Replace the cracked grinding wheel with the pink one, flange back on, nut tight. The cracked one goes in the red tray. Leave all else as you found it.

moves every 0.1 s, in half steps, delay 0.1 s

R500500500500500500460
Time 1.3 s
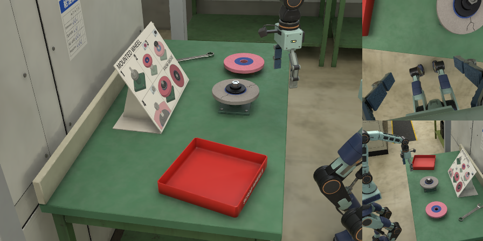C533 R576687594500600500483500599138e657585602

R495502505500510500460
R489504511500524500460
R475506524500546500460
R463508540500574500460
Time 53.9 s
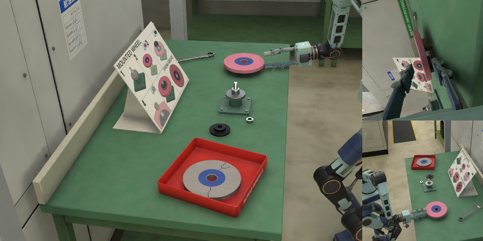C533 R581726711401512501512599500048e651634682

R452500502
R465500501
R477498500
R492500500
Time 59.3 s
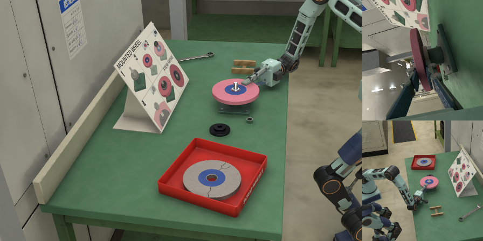C533 R550719643427498431499600498016e626638671

hold
hold
R500500500502500499524
hold
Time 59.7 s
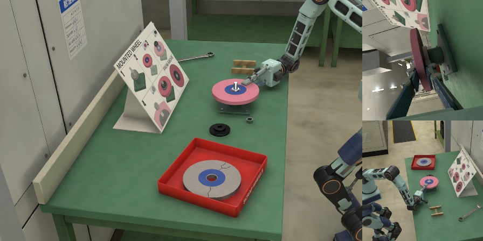C533 R550719643427499431499600499016e626638671

hold
hold
hold
hold
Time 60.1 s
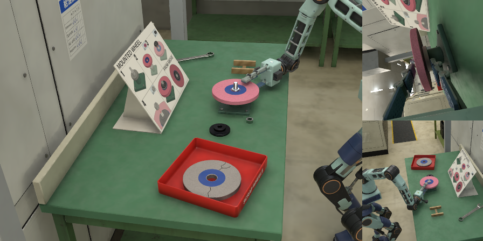C533 R550719642427499431499600499040e626638671

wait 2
R517500515
R535500530
R548500544
R553496549501500498500e523498514
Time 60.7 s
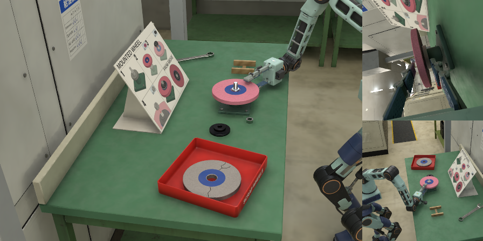C533 R555719647427499432499600499040e629638673

R550468546506500493500
R537436533514498485517
R521418506523492475500
R506414479532488467500
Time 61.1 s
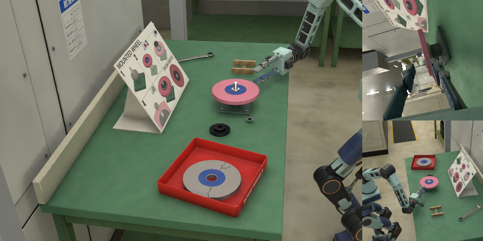C533 R564713655427507432505600505042e634628671

R490432450538480465500
R480458426540474465500
R467476415542472466500
R458484408544472468500
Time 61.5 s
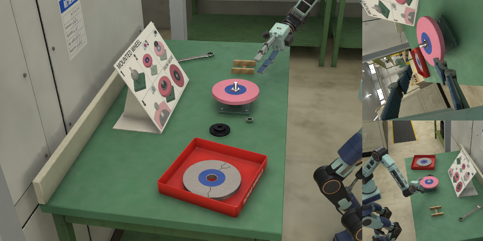C533 R563698644446548430529588538057e637600640

R448490408545472471500
R439496409546474473500
R429500409548476475500
R425502410547476477500
